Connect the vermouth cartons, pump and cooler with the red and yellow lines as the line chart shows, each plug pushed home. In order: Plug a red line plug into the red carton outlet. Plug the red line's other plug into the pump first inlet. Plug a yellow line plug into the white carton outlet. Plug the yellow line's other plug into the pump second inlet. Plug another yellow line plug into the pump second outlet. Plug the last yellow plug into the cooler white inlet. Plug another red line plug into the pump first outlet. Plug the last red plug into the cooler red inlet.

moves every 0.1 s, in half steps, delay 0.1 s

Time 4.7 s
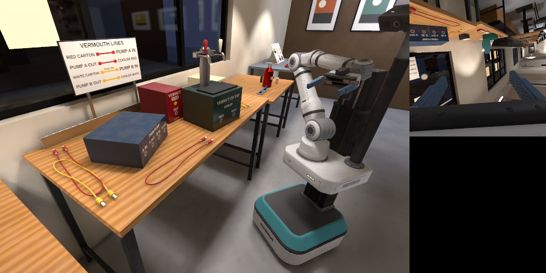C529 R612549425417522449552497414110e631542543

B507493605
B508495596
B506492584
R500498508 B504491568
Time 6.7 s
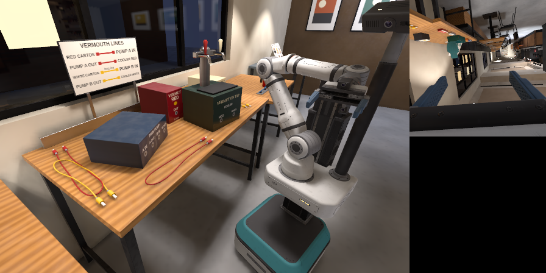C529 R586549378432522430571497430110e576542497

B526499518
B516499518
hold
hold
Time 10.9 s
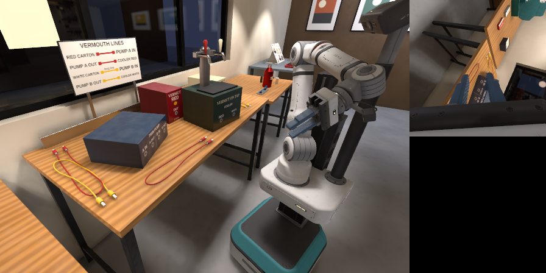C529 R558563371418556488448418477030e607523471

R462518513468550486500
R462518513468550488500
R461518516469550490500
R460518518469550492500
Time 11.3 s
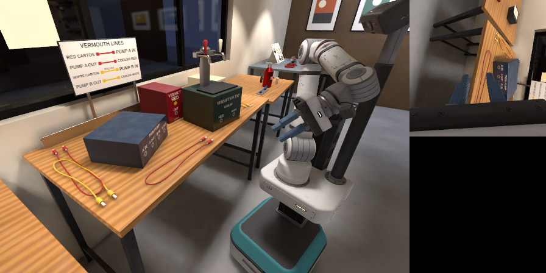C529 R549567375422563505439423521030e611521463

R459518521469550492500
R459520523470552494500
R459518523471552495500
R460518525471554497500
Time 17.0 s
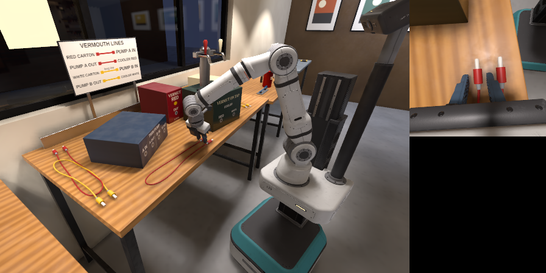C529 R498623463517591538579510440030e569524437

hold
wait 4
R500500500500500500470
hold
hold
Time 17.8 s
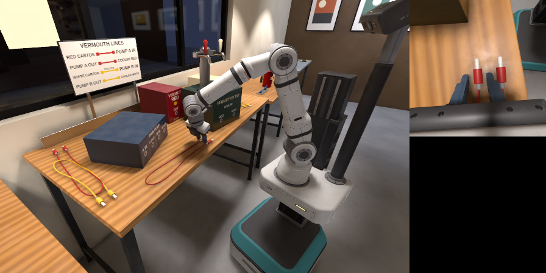C529 R498623463517591538579510440022e569524437

hold
hold
hold
hold
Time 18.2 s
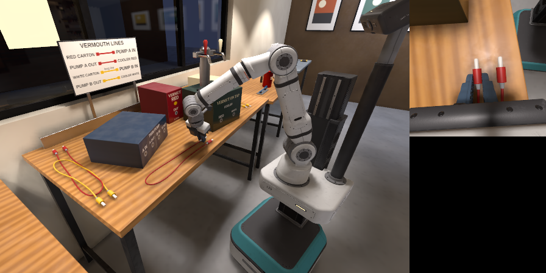C529 R498623463517591538579510440014e569524437

R500492500
R499484498
R499468498
R499454496
R499456496
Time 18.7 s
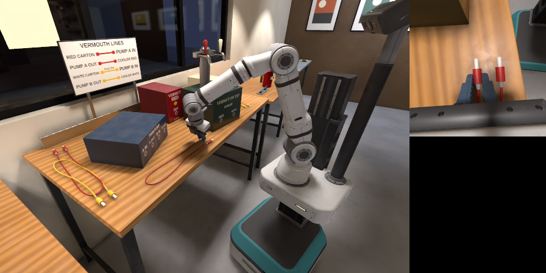C529 R498618463517591538579510440014e571523437

hold
R500494500
R500500500
hold
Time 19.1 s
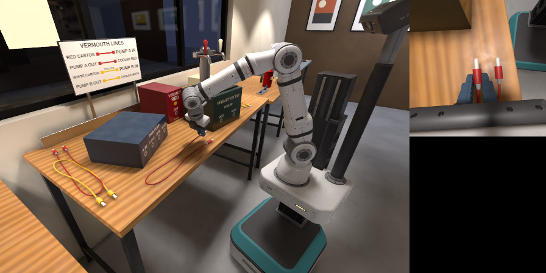C529 R498614462517591538579510440014e572523437

hold
R498490505500498500500
R496478514501492497500
R491470529501480491500
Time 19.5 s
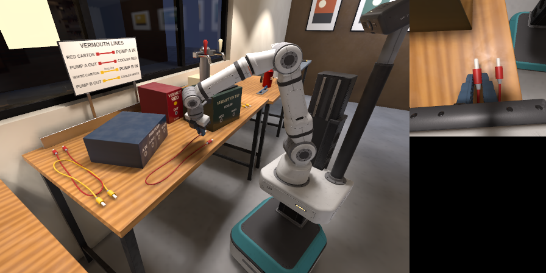C529 R497612463517591539581510442014e573523437

R483474542502466487500
R476480553503456484500
R477486555505450483500
R477490555507446483500
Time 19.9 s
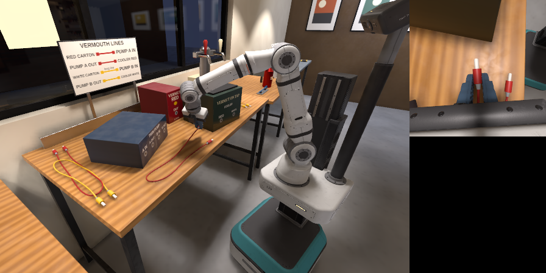C529 R493608473515588545594501467014e571523439

R478496552507446485500
R477500548507446483500
R478502546508446480500
R477504544509448478500
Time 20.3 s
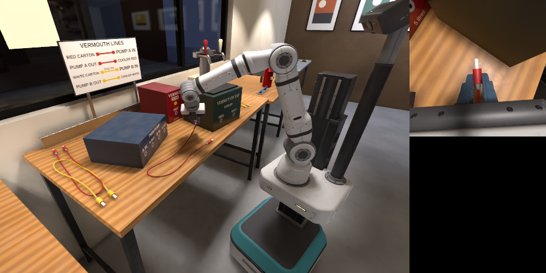C529 R488608483507585553599489504014e570524441

R477504544508448476500
R477506542510450473500
R477508542511452471500
R475508543512454468500
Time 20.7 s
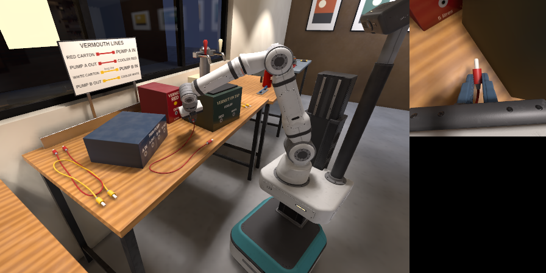C529 R484609492503580560588470536014e566526443

R473506543512454468500
R472508546512456468500
R470510549512456468500
R467510552513458470500
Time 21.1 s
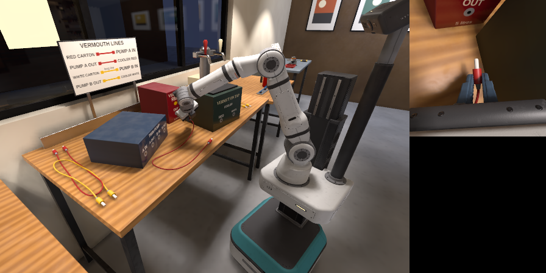C529 R478611501501574567563448557014e560529445

R469510551512462473500
R472506546508474480500
R479504541504486488500
R485500529
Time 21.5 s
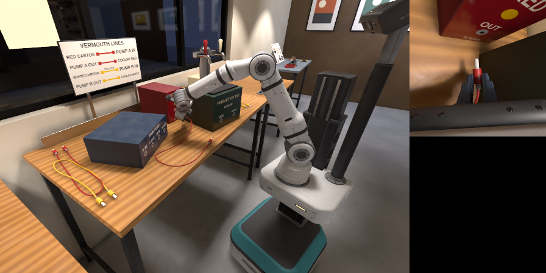C529 R472612511498570571542436564014e555532449

hold
hold
hold
hold
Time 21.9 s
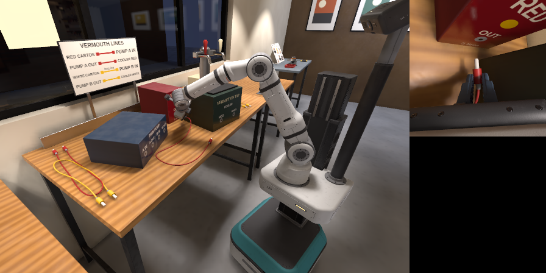C529 R471612512498570571542436564014e554533449

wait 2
R499500503
R493498511
R489498523499500498500
R487498528
R487500528
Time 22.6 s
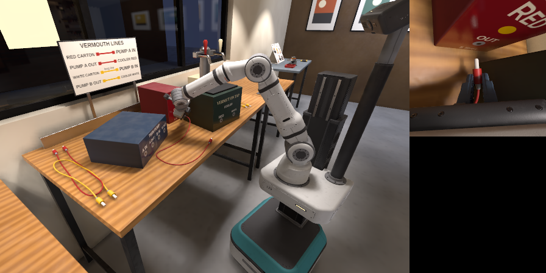C529 R469612517499571571542436564014e552534451

R491498518
hold
hold
R499500498
hold
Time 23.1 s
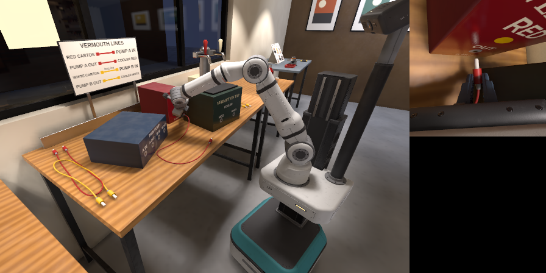C529 R468612518499570571542436564014e551535452

hold
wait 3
R499500503499500498500
R495500504
R492500507499502498500
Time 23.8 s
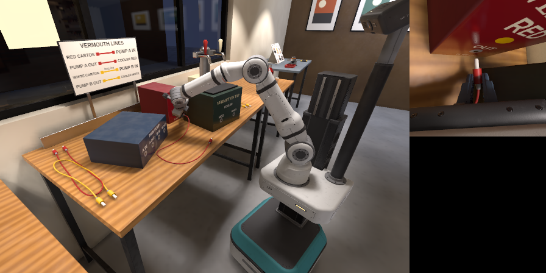C529 R468612518499571571541436565014e550536452

R492498507
R490498508
R489498506
R489500506
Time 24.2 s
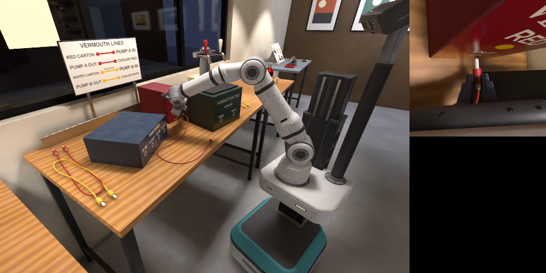C529 R466611520500571571542436564014e548537453

R491500505
R490500508
R490498508
R487498507
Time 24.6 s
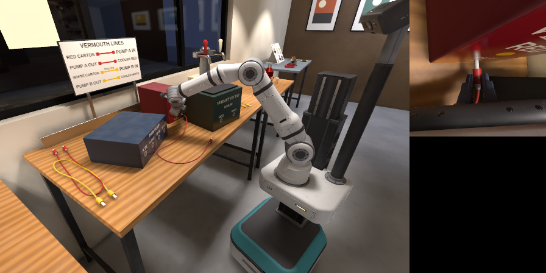C529 R464612521501571570541436564014e547539454

R487498507
R486498509503498501500
R488498508
R486498509
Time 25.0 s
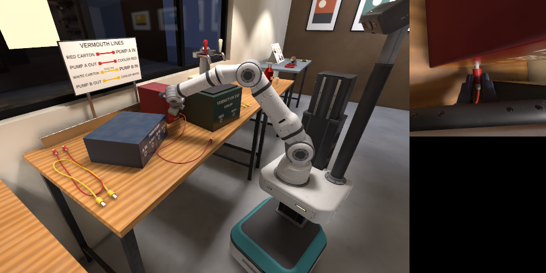C529 R463612522502571570541435564014e545540455

R482498510
R479498514
R498502501500500500500
R498500501501498504500
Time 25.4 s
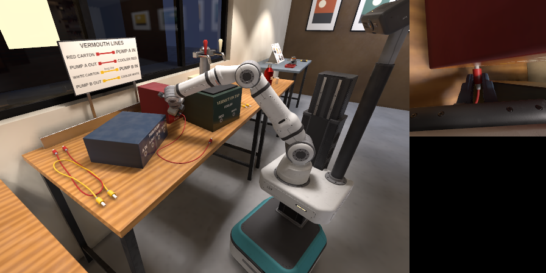C529 R462612522503571570541435564014e544541455

hold
R500500500500498500500
hold
hold
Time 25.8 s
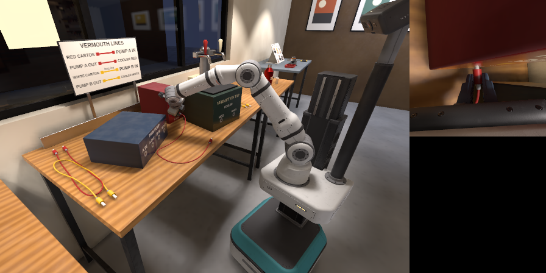C529 R462612522501571571542435564014e545540455

R500498500501496502500
R500498500501494502500
hold
hold
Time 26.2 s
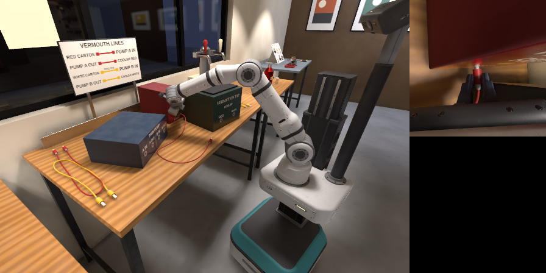C529 R462612523499571571541436565014e546539455

hold
R503498497
R507498495
hold
hold
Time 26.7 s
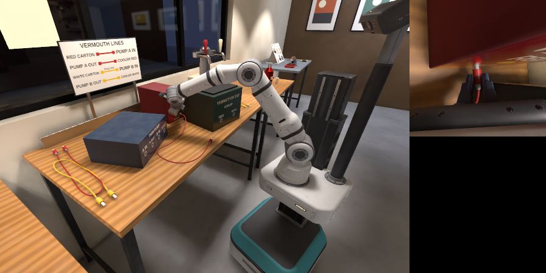C529 R463612522499571571540436565014e547539454

R495498504
R486498509
R477500514
R472500518
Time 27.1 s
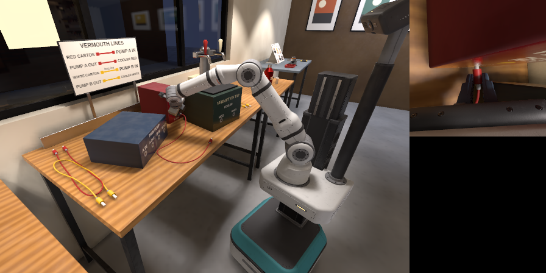C529 R462612523501571570541435565014e545540455

R474500518
hold
R481498513
hold
R484498510
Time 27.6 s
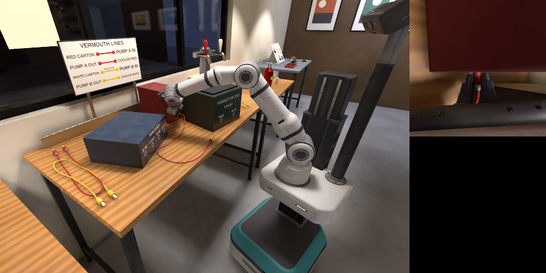C529 R461612523502572570541436565014e544542456

R493498505
R500498500
R502498499
hold
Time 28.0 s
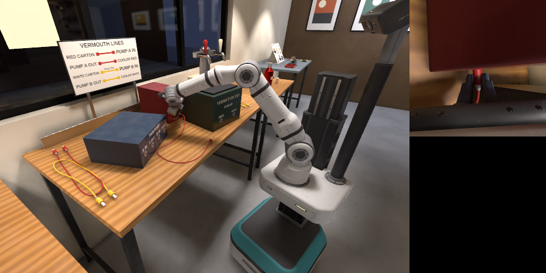C529 R461612523499571571541436565014e545540455

hold
R502498499500500500516
hold
hold
hold
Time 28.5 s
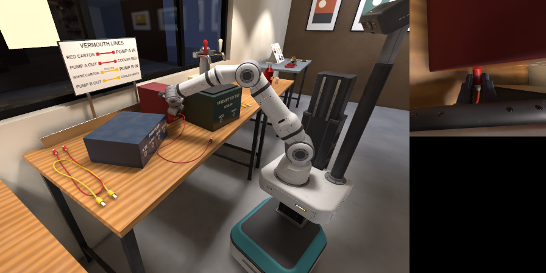C529 R461612523499571571541436565028e545540455

hold
hold
R501498497
R502486482501500502500
R505472466499500504500
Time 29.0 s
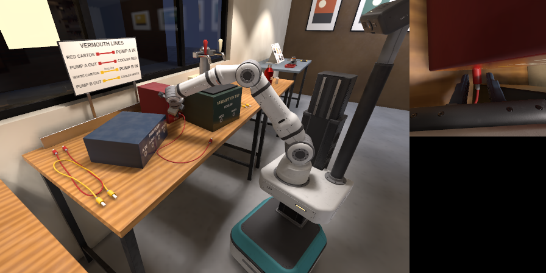C529 R461611522499571571541436565030e546539454

R515468446493510511500
R526476436486522520500
R536484428481532526500
R542488426479536531500
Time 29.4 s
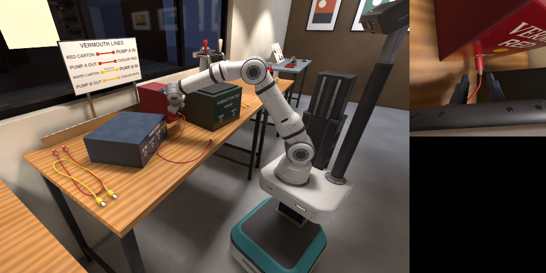C529 R466606510498576565556447563030e553533449

R543494430475540532500
R541498435476542534500
R538500438478544533500
R536502439479544531500
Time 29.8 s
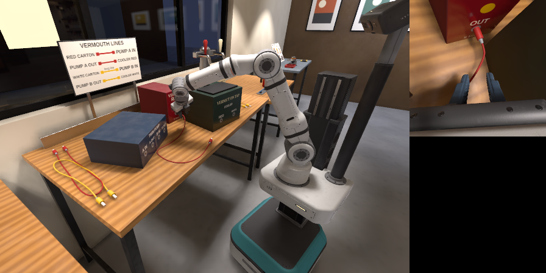C529 R474605496496584554582472549030e563527446

R536502441478546529500
R537502442480548526500
R539502442483550523500
R541502441485552518500
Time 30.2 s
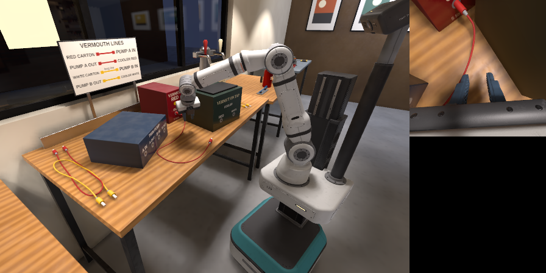C529 R482606484495590543598495521030e571523442

R543504440488556515500
R542506439491556510500
R546508437494556508500
R547510435496558506500
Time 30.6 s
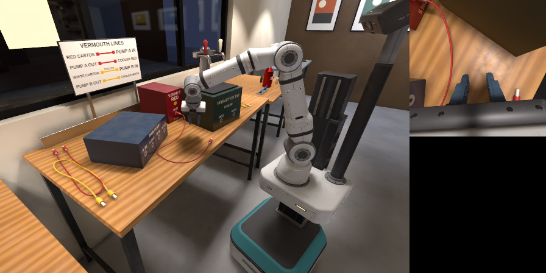C529 R490607473502592538599503487030e576522439

R553512433496558508500
R554518430499554509500
R555526438501546508500
R547534452500536506500
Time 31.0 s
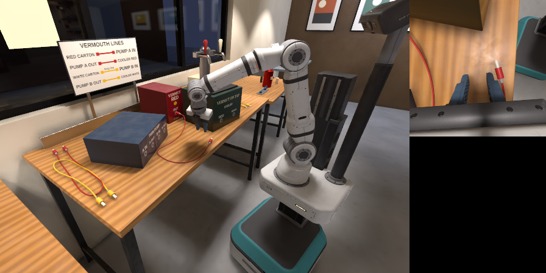C529 R502610458511593535585510448030e581520436

R530540477499522504500
R516536497
R506522504
R501508504
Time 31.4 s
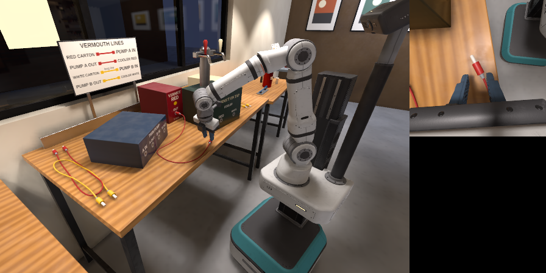C529 R506617456512593534579512440030e582520436

hold
R500500500
hold
R502500499500490500500
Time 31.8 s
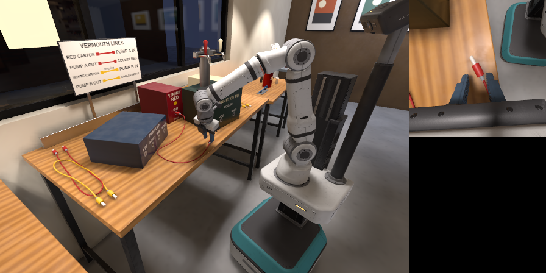C529 R506618456512593534579512440030e582520436

R503498501501480497500
R504498501501472497500
R504498501502472499500
R505498502502472499500
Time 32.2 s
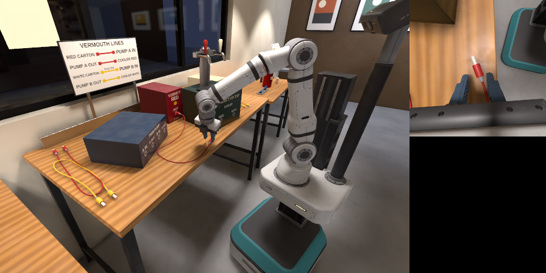C529 R507617456506593536589511456030e585519436

R504498501504472499500
R504498501503472497500
R504498499501474497500
R502498499500484500500
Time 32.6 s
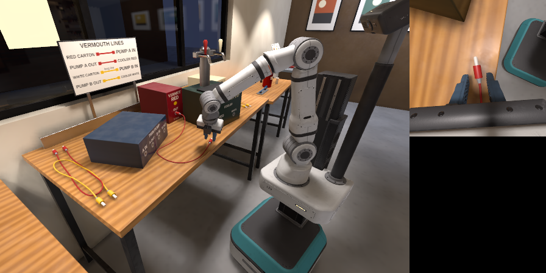C529 R508617456502592538595510472030e588518435

R502500499500494500500
hold
hold
hold
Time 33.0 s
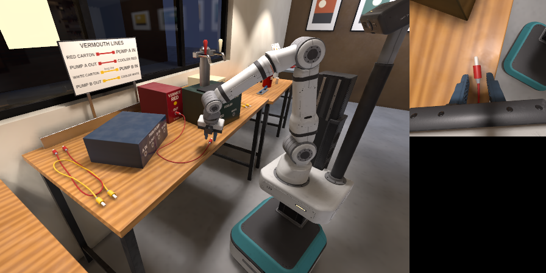C529 R508617456500592538596510474030e589518435

R499502503498498501500
R499506504496498501500
R500510506496498501500
R500510506496498501500
R500510506
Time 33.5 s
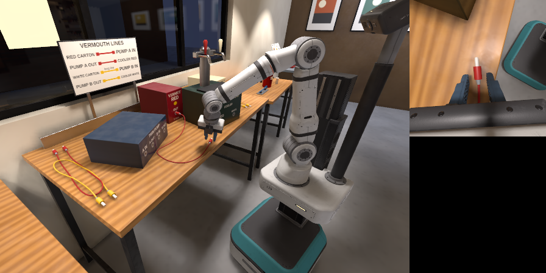C529 R508618457499593537596510476030e589518436

R499510504
R499512504
R499512504
R501510504
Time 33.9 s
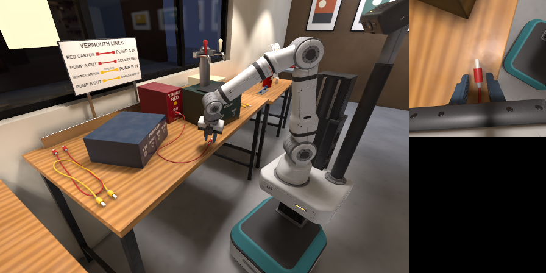C529 R508621458499593536596510476030e588519436

R501508502
R501506502
R499506503
R499506504
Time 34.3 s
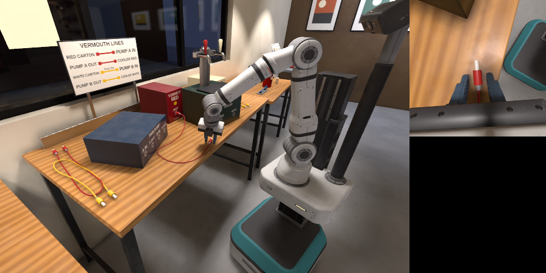C529 R508623459499593536596510476030e587519436

R499506504
R501506502
R500500500
hold
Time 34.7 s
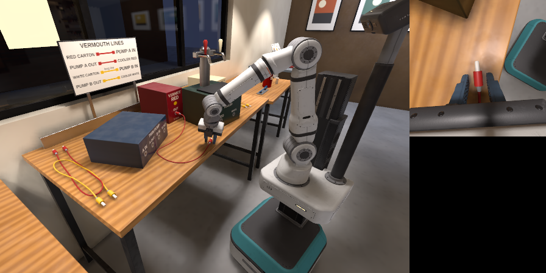C529 R508623459499593536596510476030e587519436

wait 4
R500500500500500500470
hold
hold
hold
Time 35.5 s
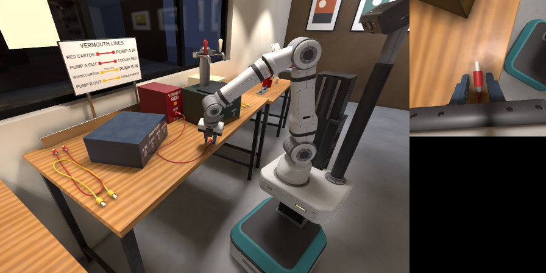C529 R508623459499593536596510476016e587519436

hold
hold
R502494499
R502486499
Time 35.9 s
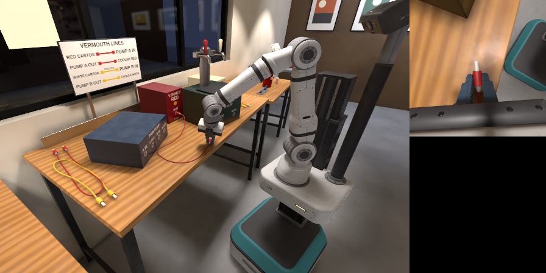C529 R508622459499593536596510476015e587519436

R501470497
R499456496
R499454496
R499474498
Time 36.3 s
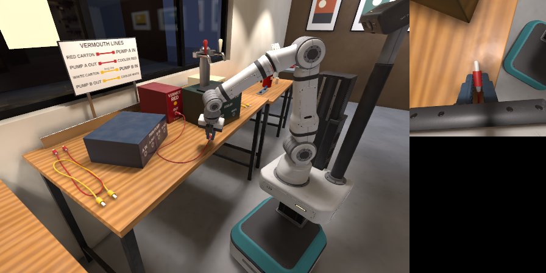C529 R508615458499593536596510476015e591518436

hold
hold
hold
R492482490500494500500
R481468477499486503500
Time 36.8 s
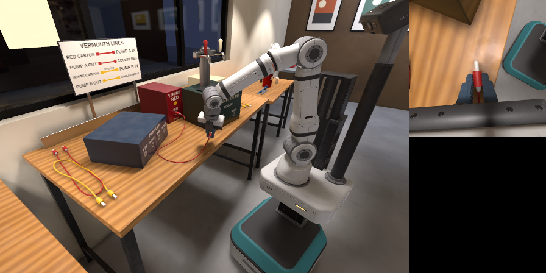C529 R507613458499593536597510477015e591518436

R465462459499470503500
R452470447499458503500
R442478438499448503500
R442486438497442503500
